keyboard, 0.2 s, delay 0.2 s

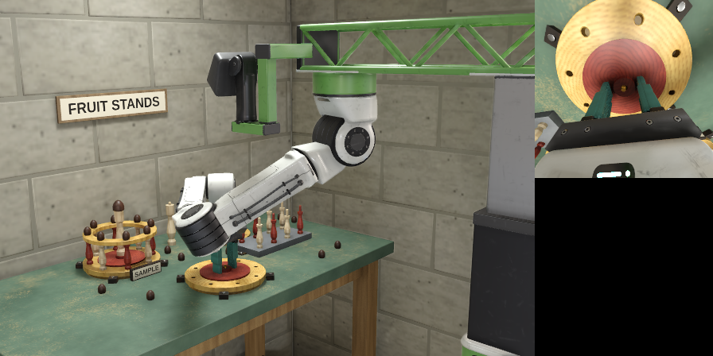R -126 584 1564, 0 100 0, -69 0 -73, 45. Base. Camera 625, 0 21 98, 100 1 0

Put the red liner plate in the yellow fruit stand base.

> r7 w1 z5
